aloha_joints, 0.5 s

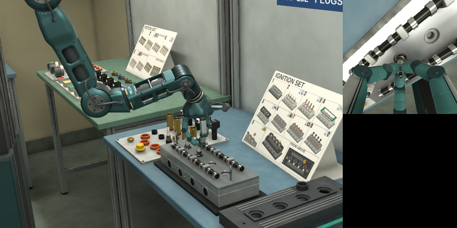R joints 2 12 95 25 -76 141, 502 27 114, -1 -1 -100, -79 -61 1, 5, tips 0 -10 150, 10 6 150, -10 6 151. Torso joints 845. Base. Camera 180 -1392 715, 16 93 -33, 98 -18 -6
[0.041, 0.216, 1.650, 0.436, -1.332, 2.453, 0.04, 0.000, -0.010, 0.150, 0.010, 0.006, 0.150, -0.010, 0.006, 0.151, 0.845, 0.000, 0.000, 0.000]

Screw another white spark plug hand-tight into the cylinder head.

[0.062, 0.230, 1.628, 0.520, -1.388, 2.308, 0.05, 0.000, -0.010, 0.149, 0.010, 0.006, 0.150, -0.011, 0.006, 0.151, 0.845, 0.000, 0.000, 0.000]
